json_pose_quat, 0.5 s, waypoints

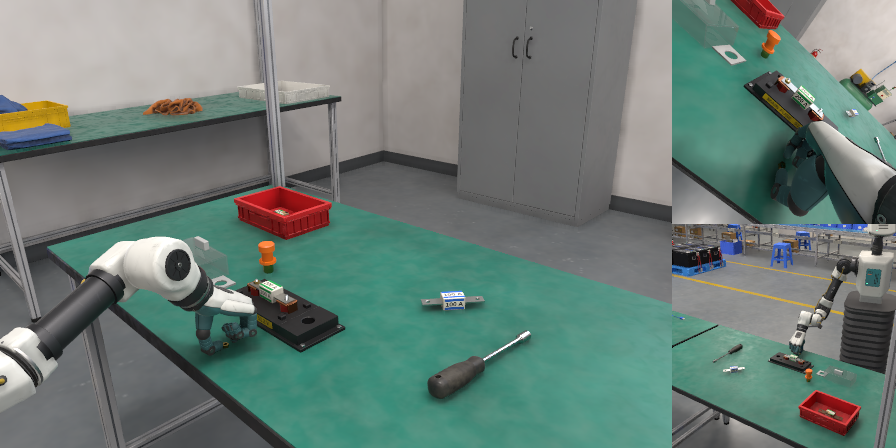R 461 -347 -3, 0 0 -100, 99 -16 0, 7, tips 18 31 106, 18 63 107, 6 43 74, -10 40 66, -21 39 60. Base. Camera -121 -950 513, 78 51 -35, 53 -84 -4
{"arm": {"position": [0.461, -0.347, -0.003], "rotation": [0.001, -0.762, -0.648, -0.001], "gripper": 0.007, "thumb": [0.018, 0.031, 0.106], "index": [0.018, 0.063, 0.107], "middle": [0.006, 0.043, 0.074], "ring": [-0.010, 0.040, 0.066], "little": [-0.021, 0.039, 0.060]}, "base": [0.000, 0.000, 0.000]}

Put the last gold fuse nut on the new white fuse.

{"arm": {"position": [0.461, -0.347, -0.007], "rotation": [0.000, -0.762, -0.648, -0.001], "gripper": 0.002, "thumb": [0.018, 0.035, 0.107], "index": [0.018, 0.059, 0.108], "middle": [0.006, 0.044, 0.074], "ring": [-0.010, 0.040, 0.065]}}
